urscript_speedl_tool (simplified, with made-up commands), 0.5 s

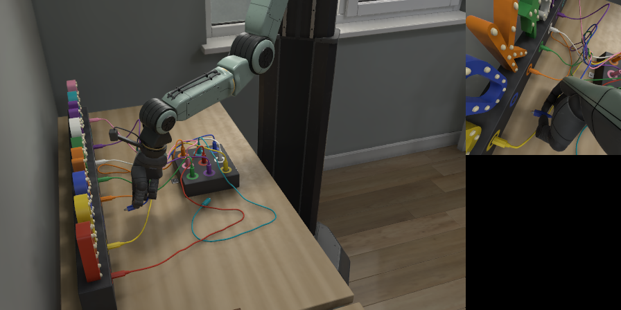R -254 760 940, -12 79 -61, -21 58 79, 0, tips 21 42 129, 25 67 131, 8 54 76, -14 51 67. Base. Camera 840, 0 53 85, 100 1 0

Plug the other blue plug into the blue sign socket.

speedl(in_tool([0.058, 0.042, 0.062, 0.00, 0.00, 0.00]), a=5)
rq_move(254)
set_thumb([0.000, 0.002, -0.002])
set_index([0.000, -0.003, -0.002])
set_middle([0.000, 0.000, 0.000])
set_ring([0.000, 0.000, 0.000])
set_base([0.000, 0.000, 0.000])
